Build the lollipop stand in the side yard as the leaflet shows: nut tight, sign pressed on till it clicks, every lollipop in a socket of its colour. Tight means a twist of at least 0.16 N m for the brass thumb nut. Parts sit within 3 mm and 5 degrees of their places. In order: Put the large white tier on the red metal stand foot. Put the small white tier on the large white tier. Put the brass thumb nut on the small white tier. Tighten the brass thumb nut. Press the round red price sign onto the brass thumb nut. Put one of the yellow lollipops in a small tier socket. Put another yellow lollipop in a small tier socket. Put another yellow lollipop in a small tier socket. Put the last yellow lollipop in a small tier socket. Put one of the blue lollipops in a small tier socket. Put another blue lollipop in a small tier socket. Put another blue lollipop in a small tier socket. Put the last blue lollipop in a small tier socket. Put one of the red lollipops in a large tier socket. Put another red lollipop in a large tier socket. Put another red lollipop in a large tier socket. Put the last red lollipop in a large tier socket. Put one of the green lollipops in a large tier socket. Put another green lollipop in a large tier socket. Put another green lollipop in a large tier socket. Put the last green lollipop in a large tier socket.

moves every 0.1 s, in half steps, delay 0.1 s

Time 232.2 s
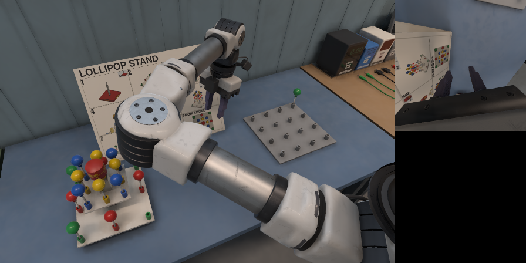C546 R512626391488599489567500426040e480567318

R624500564502530499500e566512593
R622502565502530499500
R623504562500530500500
R623502562500530500500
R623504562500528500500
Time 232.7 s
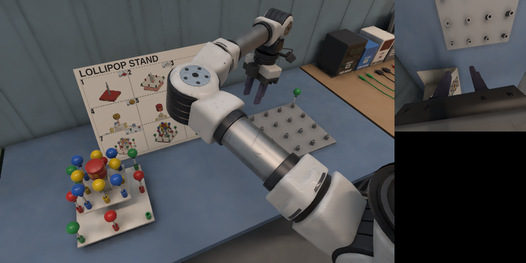C546 R540626406486599492547500412043e498569341

R621506564500524500500
R623510562500522500500
R622512561502518499500
R614518557502516499500
R588522546503510500500
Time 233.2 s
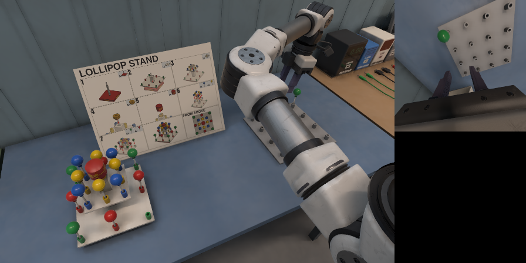C546 R574628424484599494525498403043e525572360

R560526532503506500500
R528518517
R509508506
R500500503500500500500
hold
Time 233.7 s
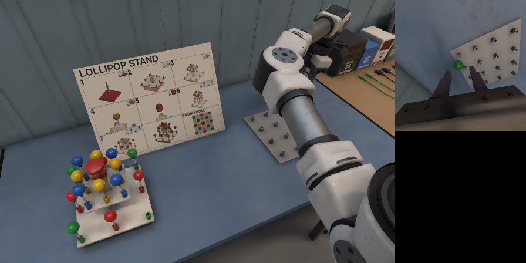C546 R588633431484599496520499402043e541575365

hold
R500518500
R498536501500500500497
R498548501
R500542503
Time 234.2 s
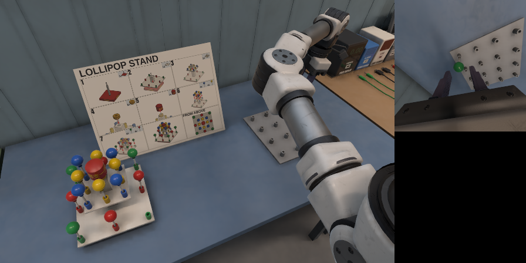C546 R588636432484599495519499402043e541577365

R501526502
hold
hold
R498498501500500500483
hold
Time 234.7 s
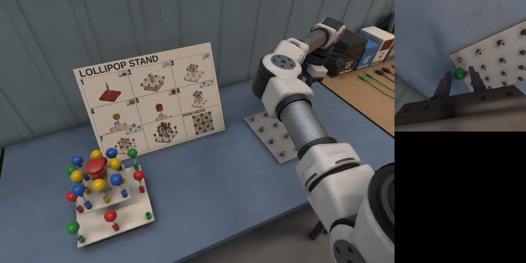C546 R588642432484599495519499402040e541579365

R500500500
hold
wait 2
R500478500
R496458495
R477454480500502500500
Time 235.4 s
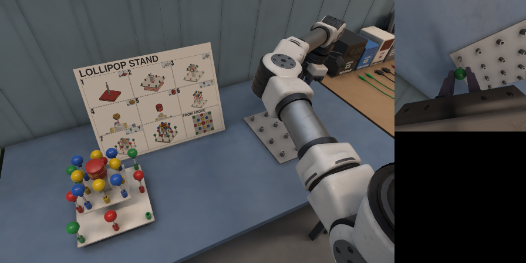C546 R588639432484599495519499402026e541579365

R454466460500504500500
R426476439500506500500
R409480421500508500500
R398484412497510500500
R397486408497512500500e380490431
